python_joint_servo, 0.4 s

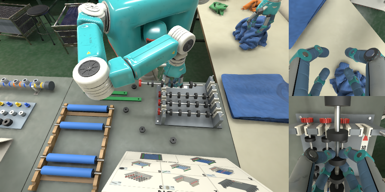R joints 85 36 -67 117 90 -95 -7, 351 -67 919, 1 -1 -100, -24 97 -1, 12, tips 0 -13 122, 13 0 123, 0 12 122, -12 0 122. L joints 82 115 -70 128 -69 86 -90, 305 441 1000, 1 0 -100, -54 -84 0, 42, tips 0 27 123, 27 0 123, 0 -28 123, -27 0 123. Torso joints 383. Base. Camera 662 -346 1417, -51 24 -83, 46 89 -3
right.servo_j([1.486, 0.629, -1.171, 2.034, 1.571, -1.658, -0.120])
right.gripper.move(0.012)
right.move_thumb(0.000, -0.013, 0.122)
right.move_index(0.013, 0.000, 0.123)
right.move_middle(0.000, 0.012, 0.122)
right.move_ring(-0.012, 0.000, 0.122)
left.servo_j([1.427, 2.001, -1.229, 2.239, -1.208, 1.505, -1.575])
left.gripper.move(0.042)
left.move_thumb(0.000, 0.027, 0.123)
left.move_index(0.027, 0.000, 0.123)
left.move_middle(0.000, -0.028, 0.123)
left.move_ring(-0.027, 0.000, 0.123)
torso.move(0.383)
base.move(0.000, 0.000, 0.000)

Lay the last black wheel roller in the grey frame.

right.servo_j([1.570, 0.324, -1.212, 1.772, 1.531, -1.640, -0.066])
right.gripper.move(0.000)
right.move_thumb(0.000, 0.004, 0.112)
right.move_index(-0.014, 0.003, 0.104)
right.move_middle(-0.002, -0.013, 0.105)
right.move_ring(0.012, 0.003, 0.105)
left.servo_j([1.428, 1.999, -1.227, 2.239, -1.207, 1.507, -1.572])
left.move_middle(0.000, -0.027, 0.122)
